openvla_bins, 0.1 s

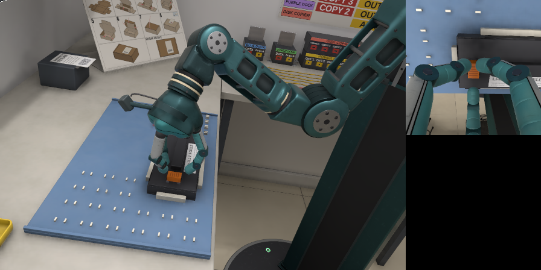R -70 57 642, -19 81 55, 52 -39 76, 28, tips 0 -12 152, 11 6 153, -37 21 153. Base. Camera 1296, 14 -83 -54

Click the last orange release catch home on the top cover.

128 128 128 128 128 128 40 128 130 128 126 127 128 128 128 128 128 128 128
